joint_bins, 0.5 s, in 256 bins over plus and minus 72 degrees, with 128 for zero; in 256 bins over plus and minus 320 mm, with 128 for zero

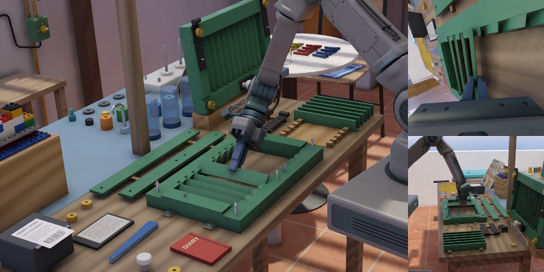R joints 3 44 4 113 58 51 -59, 493 156 829, -13 70 -71, 12 -70 -71, 7. Torso joints 498. Base. Camera -575 1304 1608, 66 -64 -40, -72 -69 -6

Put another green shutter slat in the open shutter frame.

127 131 131 129 132 124 124 0 128 128 128 128
